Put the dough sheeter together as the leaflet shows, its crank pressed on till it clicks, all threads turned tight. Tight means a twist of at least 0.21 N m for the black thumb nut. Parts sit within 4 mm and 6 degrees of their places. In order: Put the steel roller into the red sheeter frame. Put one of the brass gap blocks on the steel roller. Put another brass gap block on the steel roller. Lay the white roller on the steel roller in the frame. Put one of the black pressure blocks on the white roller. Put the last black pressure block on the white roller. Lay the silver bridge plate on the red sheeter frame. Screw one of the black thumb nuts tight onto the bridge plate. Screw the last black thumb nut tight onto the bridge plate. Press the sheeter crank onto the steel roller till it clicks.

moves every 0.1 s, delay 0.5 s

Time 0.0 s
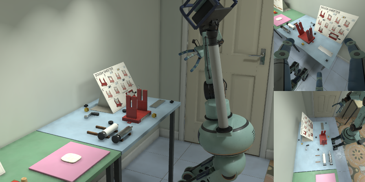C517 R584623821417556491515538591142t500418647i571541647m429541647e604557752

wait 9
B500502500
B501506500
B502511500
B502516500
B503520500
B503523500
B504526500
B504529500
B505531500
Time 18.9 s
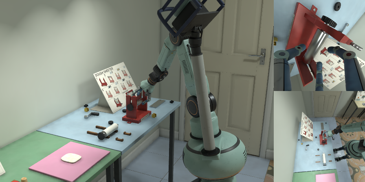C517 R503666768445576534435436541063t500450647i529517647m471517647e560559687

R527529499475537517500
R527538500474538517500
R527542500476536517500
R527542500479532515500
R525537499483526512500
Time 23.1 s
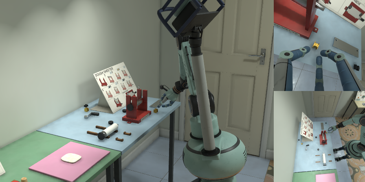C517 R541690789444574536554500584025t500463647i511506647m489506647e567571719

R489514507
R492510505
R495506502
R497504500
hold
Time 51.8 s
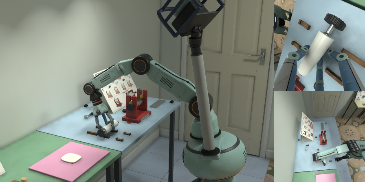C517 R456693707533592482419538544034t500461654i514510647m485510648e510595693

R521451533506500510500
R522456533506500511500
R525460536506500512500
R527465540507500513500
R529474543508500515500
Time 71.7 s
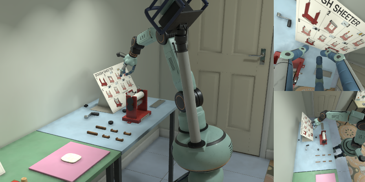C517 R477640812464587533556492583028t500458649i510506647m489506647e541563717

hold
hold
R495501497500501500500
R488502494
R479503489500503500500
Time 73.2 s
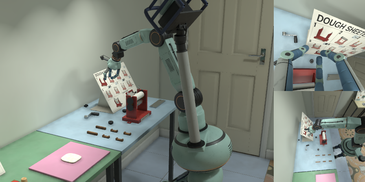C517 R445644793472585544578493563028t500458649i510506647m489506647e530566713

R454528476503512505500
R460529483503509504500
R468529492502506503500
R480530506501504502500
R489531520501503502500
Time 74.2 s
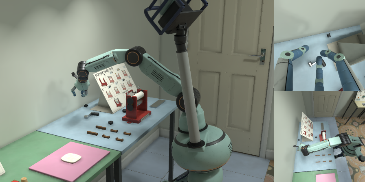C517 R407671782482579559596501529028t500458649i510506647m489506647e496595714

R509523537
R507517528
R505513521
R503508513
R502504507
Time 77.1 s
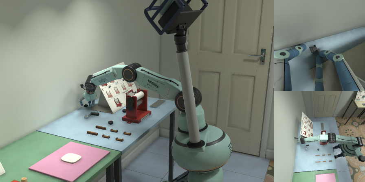C517 R413699820481579559596501529030t500451647i508505647m491505647e493623736

hold
hold
hold
Rt500508500i497498498m503498498
Rt500506501
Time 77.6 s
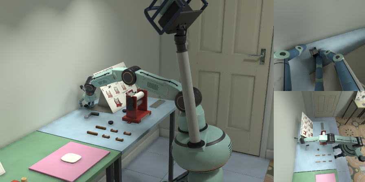C517 R412701821481579559596501529030t500451647i508505647m491505647e492627737

Rt500506501m503499499
Rt500506501
Rt500507501
Rt500507500
Rt500508499
Rt500508499i497499499m502498498
Ri497498499m503497498
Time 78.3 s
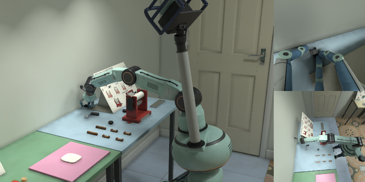C517 R412701821481579559596501529021t500460648i507503646m493503646e492626737

Ri496497499m504495497
Ri497497499
Rt500503500i499499500m501500500
Ri501499499m500502501
R500499499i503501500m499503501
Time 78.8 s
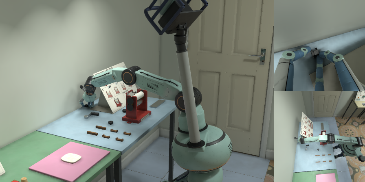C517 R412700821481579559596501529014t500468648i505503646m494503645e492626737

R500498498i504501500m499503501
R498495494499500500500t500502499
R497493488498500500500t500502499i501500500m500499500
R495493481497499501500i498499500
R493493475496499501500t500501500
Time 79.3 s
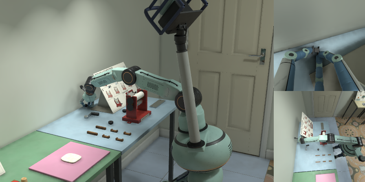C517 R412700821481579559596501529013t500470648i506504646m495504646e492626737

R493495470496500501500
R492497467495500501500i498500499
R491499465495500501500i498500499
R492501466495499501500
R494502473496499501500
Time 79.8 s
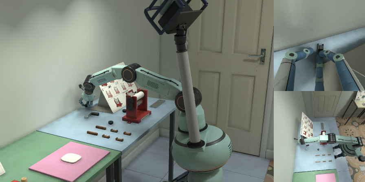C517 R409697813480581555595503530013t500473647i508503646m494504646e492620734

R496504481497500501500
R497504490
R499503496499500500500
hold
hold
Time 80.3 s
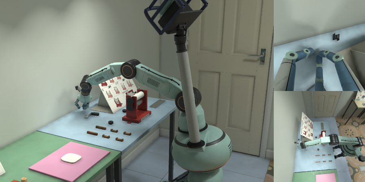C517 R405697794477585548595508530012t500473647i507503646m493504646e491613727

hold
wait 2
R501497504
R503494510502499500500
R507491518505497499500
R511490526508495497500
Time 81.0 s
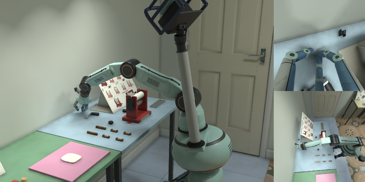C517 R404698792477585547595509530012t500473647i507503646m493504646e491613726

R513491532510495497500
R514492535511494497500
R512495530509494497500
R510497524507496497500
R506499516505498498500
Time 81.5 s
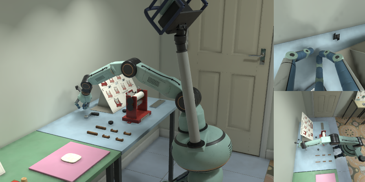C517 R407695800477582552594504535012t500473647i507503646m493504646e492611728

R503500509503499499500
R502501504
hold
R500500500
hold
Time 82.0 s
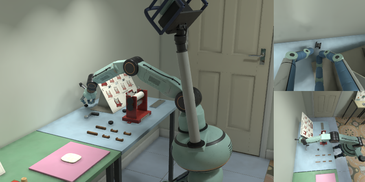C517 R413692815476575562590494542012t500473647i507503646m493504646e495611732

Rt500495499i501502501m498501501
hold
Rt500495499m498501500
Rt500493500
Rt500492500
Rt500494500
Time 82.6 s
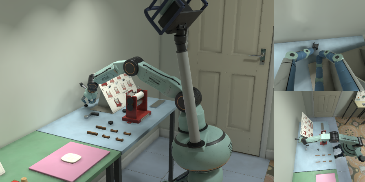C517 R414692816476574563590493542015t500471647i508504646m493504647e495611733

hold
hold
hold
hold
R499504503
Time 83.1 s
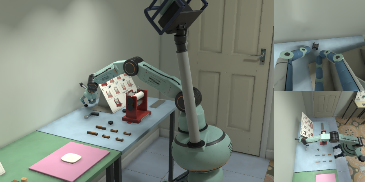C517 R414692816476574563590493542023t500461647i508505647m491505646e495611733

R497508507
R496513512
R495515514500499500500
R495515512
R496511509
R497506505
R498503502
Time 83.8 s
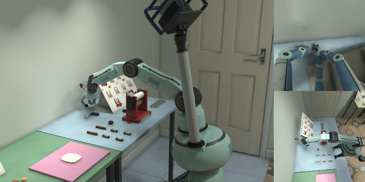C517 R412696820476574562590493542023t500461646i508505647m491505646e494616734

hold
hold
hold
hold
Rt500504502i497498499m503498499
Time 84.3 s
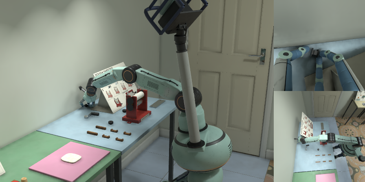C517 R411700823476574562590493543023t500461646i508505647m491505646e493624737

hold
Rt500505501
Rt500507500
Rt500508499i499500499m502500499
Rt500508499
Rt500508499
Rt500508499
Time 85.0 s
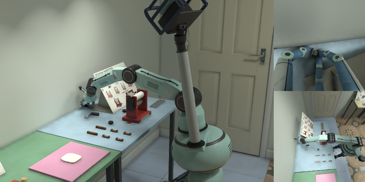C517 R411701823476574562590493543018t500465648i507503646m493503646e493624737

Rt500508498m503498498
Rt500510497i497497498m504496498
Rt500511496i496495497m504495498
Rt500511496i495494496m503493498
Rt500511496i495493496m503492497
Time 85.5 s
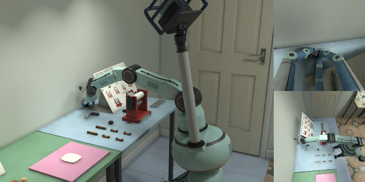C517 R411701823476574562590493543014t500473648i507505646m493505646e493624737

R500499500t500511496i496492496
R500498499
R499495496
R498492493
R498489488
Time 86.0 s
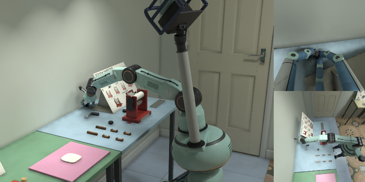C517 R411700823476574562590493543012t500475648i506505646m492506647e493624737

R498488483
R500486475498498499500
R503486468495496498500
R506487461492494497500
R507490454490492497500
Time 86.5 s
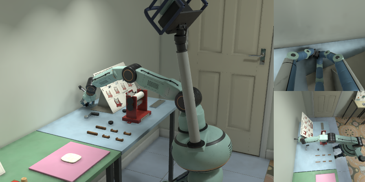C517 R410697820476574562590493543012t500475648i506504646m492505647e493620735

R506491448487490499500
R504492445486488501500
R501491443486486503500
R498490443487486506500
R495486444489486509500
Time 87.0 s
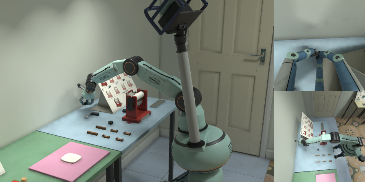C517 R411691803474580554586494550012t500475648i506504646m492505647e496604727

R493481446491487511500
R494475450495489513500
R498469455499492515500
R507465462504496514500
R517463468509500511500
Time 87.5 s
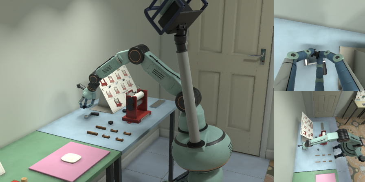C517 R411685769456586525569515570012t500475648i506504646m492505647e505587719

R524462469511502509500
R529464469512503508500
R532468468511503505500
R534474468509502502500
R530482471507500500500
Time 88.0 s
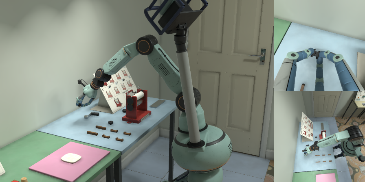C517 R412670748435574520556528578012t500475648i506504646m492505647e519571707

R525490476505499498500
R517495483
R509497489500499499500
R503499494500499499500
hold
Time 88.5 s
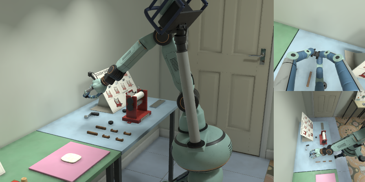C517 R428652731429561536556518581012t500475648i506504646m492505647e541559696

hold
R500500500
hold
B499498500
B499494500
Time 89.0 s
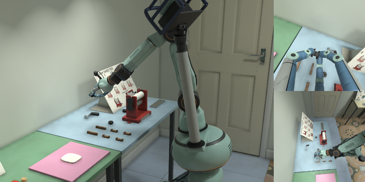C517 R435649724430561537556514582012t500475648i506504646m492505647e546557694

B498488500
B497483500
B497479500
B496476500
B495473500
B495470500
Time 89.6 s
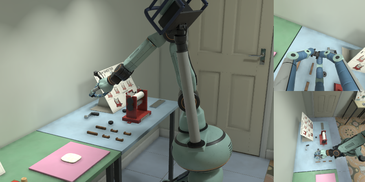C517 R436649725430561537556514582012t500475648i506504646m492505647e548557696

B495466500
B494464500
B494463500
B494463500
B494463500
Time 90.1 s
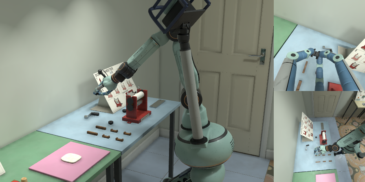C517 R443649738430561537556514582012t500475648i506504646m492505647e554557709

B494464500
B495465500
B495466500
B495469500
B495473500
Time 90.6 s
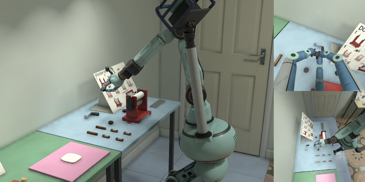C517 R452650757430561537556514582012t500475648i506504646m492505647e564557727

B496476500
B497480500
B497483500
B498488500
B499493500
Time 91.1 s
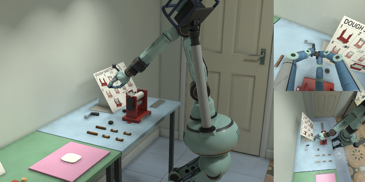C517 R460650772430561537556514582012t500475648i506504646m492505647e572557743

hold
hold
hold
hold
R501500500
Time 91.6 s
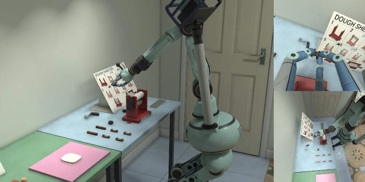C517 R464649780430561537556514582012t500475648i506504646m492505647e576557750

R503499497
R507497493501500498500
R514494488502499497500
R520492482503498495500
R528493476504498492500
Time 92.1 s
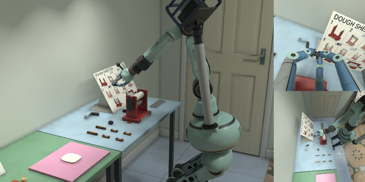C517 R464650780430561537556514582012t500475648i506504646m492505647e576557750

R533496471505497489500
R536503469504496488500
R534510471502496488500
R528515477502497490500
R521517483502498493500
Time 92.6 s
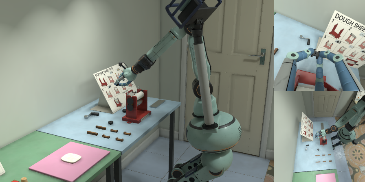C517 R472647773433563538555508583012t500475648i506504646m492505647e585555749

R513516490501498496500
R507513495
R503509498
R500505499
R500503500
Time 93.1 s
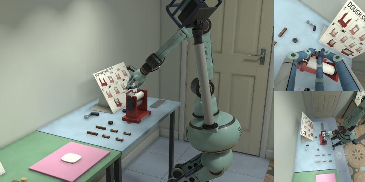C517 R489651759443573539549492587012t500475648i506504646m492505647e593554751

hold
R500500500
hold
hold
R499501499501501499500
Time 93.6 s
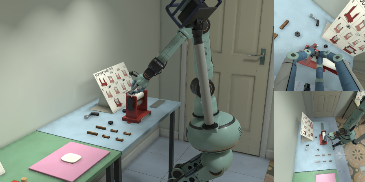C517 R492656756444574538548491587012t500475648i506504646m492505647e591554751

R499502498502501499500
R498504497503501499500
R498506497503501498500
R499507497
R499507499501500499500
R500506500501500500500
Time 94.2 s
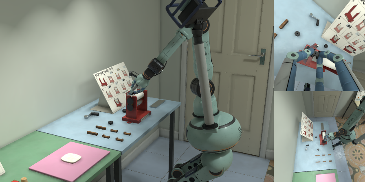C517 R492657756445574540549489587012t500475648i506504646m492505647e589554751

R500503500
hold
hold
Rt500494500i503502500m497502500
Rt500490502
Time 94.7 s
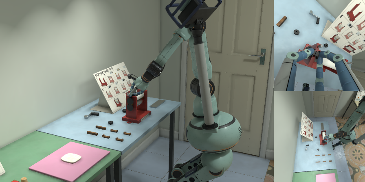C517 R491660755447573543549485586012t500475648i506504646m492505647e584555750

Rt500490502m497502500
Rt500490502i503502500m497502500
R500501500t500490501i503502500m497502500
Rt500493500i503502500m496502500
Rt500494499i505502501m497501500
Rt500495499
